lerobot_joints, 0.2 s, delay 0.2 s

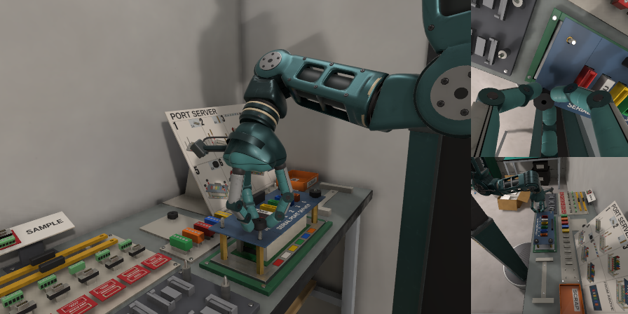R joints 68 -16 120 40 -105 95, 214 -158 107, -2 -1 -100, -89 -46 2, 18, tips 0 -20 152, 9 5 149, -19 11 152. Torso joints 813. Base. Camera 415 270 320, -35 -91 -22, -93 37 -3
{"j1.pos": 68.3, "j2.pos": -15.6, "j3.pos": 119.8, "j4.pos": 40.3, "j5.pos": -104.8, "j6.pos": 94.6, "grip.pos": 12, "thumb_x.pos": 0.0, "thumb_y.pos": -20.1, "thumb_z.pos": 151.8, "index_x.pos": 9.4, "index_y.pos": 5.4, "index_z.pos": 148.5, "middle_x.pos": -18.6, "middle_y.pos": 10.7, "middle_z.pos": 151.6, "t1.pos": 812.8, "forward.pos": 0.0, "left.pos": 0.0, "turn_left.pos": 0.0}

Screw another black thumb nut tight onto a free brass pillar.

{"j1.pos": 68.9, "j2.pos": -15.9, "j3.pos": 120.3, "j4.pos": 40.3, "j5.pos": -105.4, "j6.pos": 94.3, "grip.pos": 2, "thumb_x.pos": -1.0, "thumb_y.pos": -7.1, "thumb_z.pos": 146.0, "index_x.pos": 5.6, "index_y.pos": 3.3, "index_z.pos": 146.5, "middle_x.pos": -4.7, "middle_y.pos": -3.2, "middle_z.pos": 143.4, "t1.pos": 812.6, "forward.pos": 0.0, "left.pos": 0.0, "turn_left.pos": 0.0}
